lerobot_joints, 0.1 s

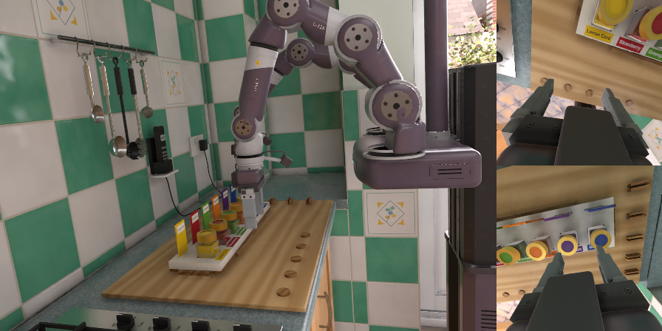R joints -2 32 32 72 -1 39 3, 534 -174 173, 8 0 -100, 0 -100 0, 64. L joints 5 25 21 115 0 18 1, 389 219 157, 1 0 -100, 10 -99 0, 94. Torso joints 886. Base. Camera 122 1064 443, 30 -94 -18, -95 -29 -10
{"right_j1.pos": -1.9, "right_j2.pos": 32.3, "right_j3.pos": 32.4, "right_j4.pos": 72.1, "right_j5.pos": -0.7, "right_j6.pos": 38.6, "right_j7.pos": 2.5, "right_grip.pos": 68, "left_j1.pos": 5.2, "left_j2.pos": 25.3, "left_j3.pos": 21.3, "left_j4.pos": 114.8, "left_j5.pos": -0.3, "left_j6.pos": 17.9, "left_j7.pos": 0.9, "left_grip.pos": 100, "t1.pos": 886.3, "forward.pos": 0.0, "left.pos": 0.0, "turn_left.pos": 0.0}

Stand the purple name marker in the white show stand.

{"right_j1.pos": 1.1, "right_j2.pos": 23.1, "right_j3.pos": 37.5, "right_j4.pos": 82.9, "right_j5.pos": -0.3, "right_j6.pos": 34.0, "right_j7.pos": -0.7, "right_grip.pos": 93, "left_j1.pos": 5.2, "left_j2.pos": 25.3, "left_j3.pos": 21.3, "left_j4.pos": 114.8, "left_j5.pos": -0.4, "left_j6.pos": 17.8, "left_j7.pos": 1.0, "left_grip.pos": 100, "t1.pos": 886.3, "forward.pos": 0.1, "left.pos": 0.0, "turn_left.pos": 0.0}
